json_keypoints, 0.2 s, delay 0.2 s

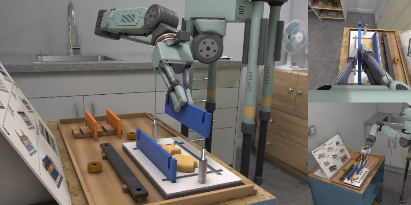R 701 181 943, 42 55 -72, 84 -54 7, 7. Base. Camera 1311 523 1095, -80 -56 -22, -57 82 2
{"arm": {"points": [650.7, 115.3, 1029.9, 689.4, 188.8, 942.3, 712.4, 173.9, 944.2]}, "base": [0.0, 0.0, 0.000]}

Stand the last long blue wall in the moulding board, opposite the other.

{"arm": {"points": [652.8, 146.5, 979.9, 695.7, 217.7, 892.7, 712.4, 206.8, 894.4]}, "base": [-0.1, 0.1, 0.000]}
